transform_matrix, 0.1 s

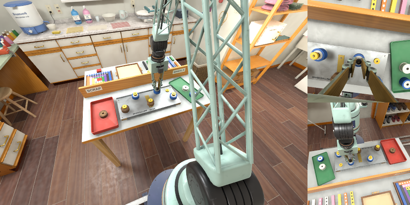R 705 -75 74, 0 0 -100, 0 -100 0, 23. Camera 53 184 707, 61 -22 -76, -33 -94 0
matrix: 1.000 0.002 0.000 0.705 0.002 -1.000 0.002 -0.075 0.000 -0.002 -1.000 0.074; gripper: 0.023

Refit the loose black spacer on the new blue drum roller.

matrix: 1.000 0.002 0.001 0.705 0.002 -1.000 0.002 -0.075 0.001 -0.002 -1.000 0.069; gripper: 0.036
